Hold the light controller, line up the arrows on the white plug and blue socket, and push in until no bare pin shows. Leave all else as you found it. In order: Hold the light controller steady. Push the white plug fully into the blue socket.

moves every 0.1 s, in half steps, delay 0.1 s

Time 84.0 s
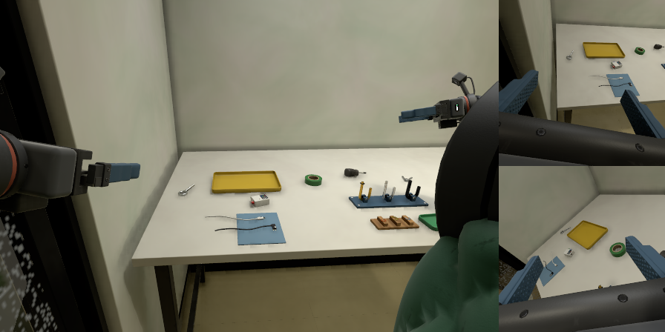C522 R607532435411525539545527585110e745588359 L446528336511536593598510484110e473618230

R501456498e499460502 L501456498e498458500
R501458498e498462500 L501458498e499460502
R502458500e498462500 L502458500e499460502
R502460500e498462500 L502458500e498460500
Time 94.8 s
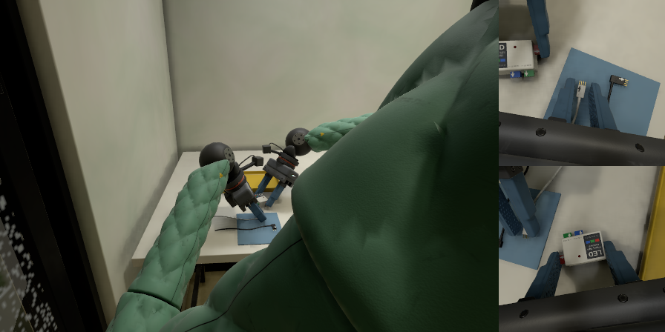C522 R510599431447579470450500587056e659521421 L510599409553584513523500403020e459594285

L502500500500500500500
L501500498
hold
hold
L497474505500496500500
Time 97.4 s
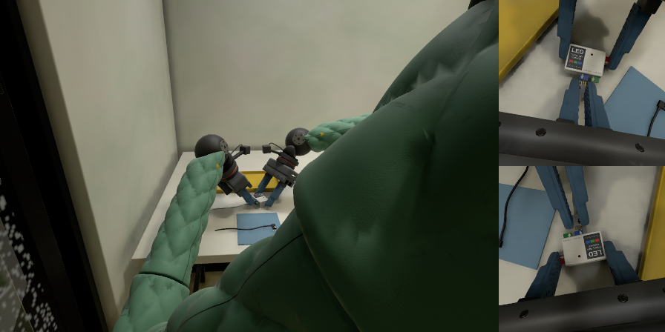C522 R510599431447579470450500587056e659521421 L502597427547584527550500413009e463595294

L511498503
L514498505
hold
hold
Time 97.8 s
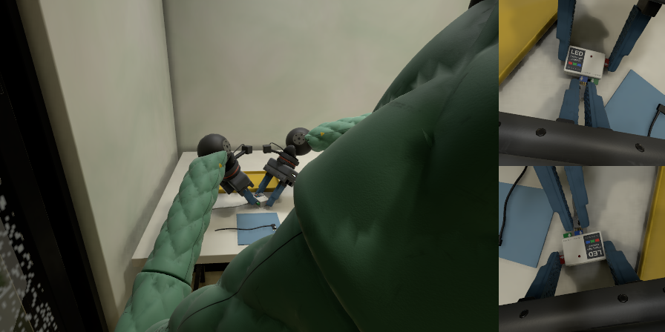C522 R511599432447580470450500587056e659521421 L503597428546584527550500413009e463595295

L508498500
hold
R497500495500500500500 L508498500
L511498502
L514496505
L515496504
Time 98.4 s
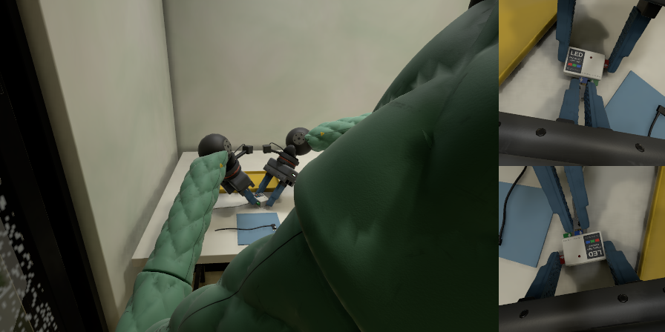C522 R511599432448580470450500587056e659520421 L503597428546584527550500413009e463595296

R496500493 L515498504
L513498503
hold
L506496499
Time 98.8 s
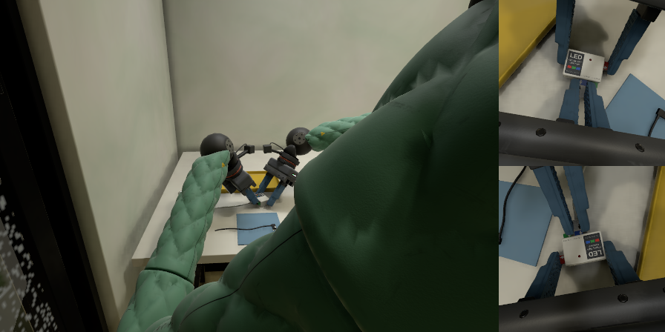C522 R511599432448580470450500587056e659520421 L504597428546585527550500413009e463595296

L499496496
L497498495
L495498495e507504502
hold
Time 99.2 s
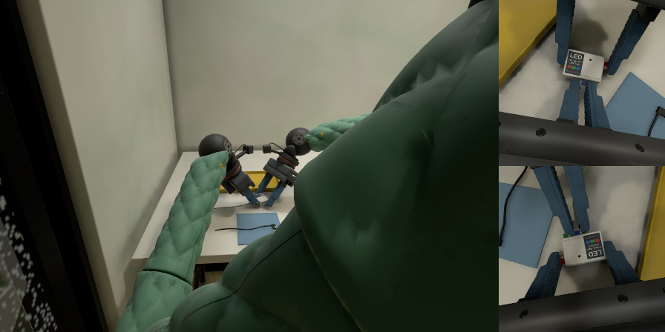C522 R511599431447580470450500587056e659520421 L504597428547584527550500413009e463595295

hold
hold
R503498497500500500522 L502498500500500500510
R503496497
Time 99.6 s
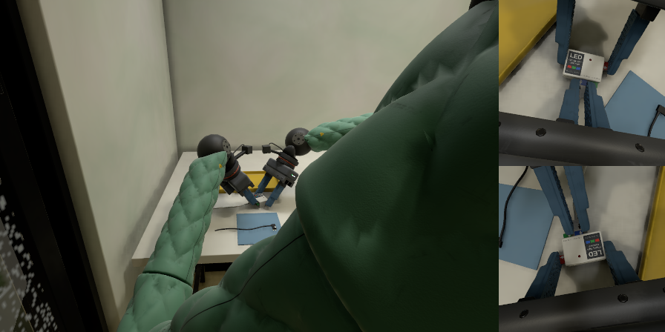C522 R510599431447579470450500587056e659521421 L503597428547584527550500413009e464595295

L504496499
R502494500 L504496499
R502494500
R502492500 L501494498
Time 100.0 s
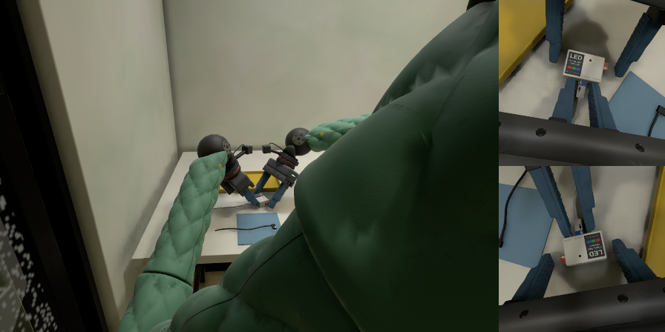C522 R510598431447579470450500587078e659521421 L503597428548584527550500413019e464595295

R506480501 L497480495
R515466501 L491462488
R527450502 L485446479e485488506
R542442502 L480440470e482486500
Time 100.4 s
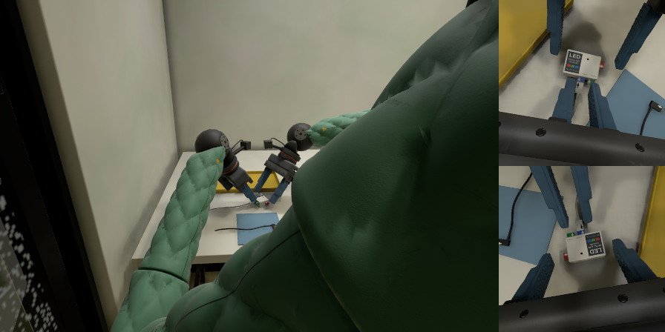C522 R512594432447580470450500587078e661518421 L502592426547584527550500413019e462594295

R552442504 L478442460e477484491
R557448507 L473448457e475484483
R557456505 L473456455e476486479
R552464504 L474464459e481488480
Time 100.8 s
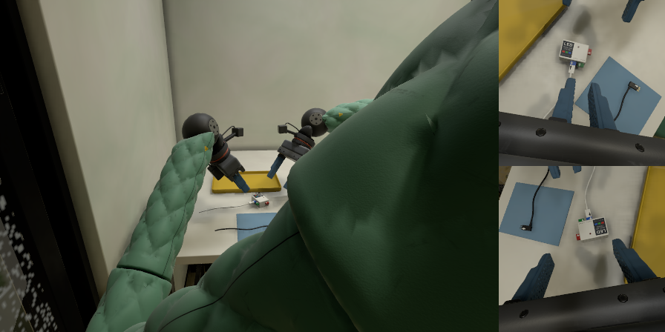C522 R523582433447580470451500587078e672511422 L496580418547584528550500413019e457591291

R533480500 L486480475
L498492490
R501498498
hold
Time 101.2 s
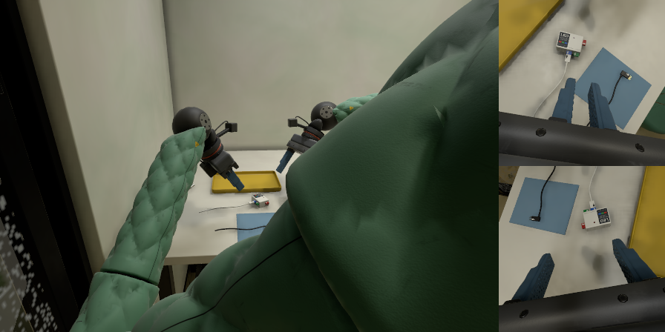C522 R529579433447580470451500587078e679509422 L493577413547584527550500413019e454589287

L501496498
hold
hold
L503496497
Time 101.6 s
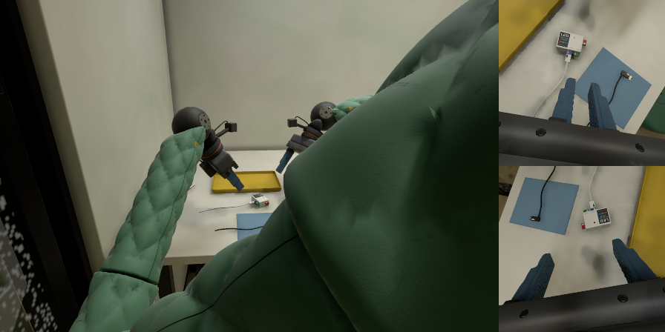C522 R529579433447580470450500587078e679509422 L493577413547584527550500413019e454589287

hold
hold
hold
hold
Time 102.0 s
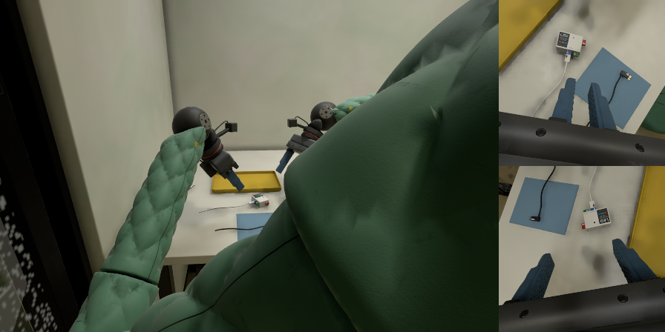C522 R529579433447580470450500587078e679509422 L493577413547584527550500413019e454589287

hold
hold
hold
hold
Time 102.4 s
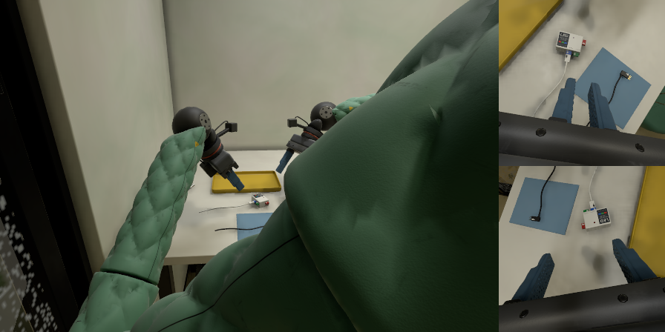C522 R529579433447580470450500587078e679509422 L493577413547584527550500413019e454589287

done
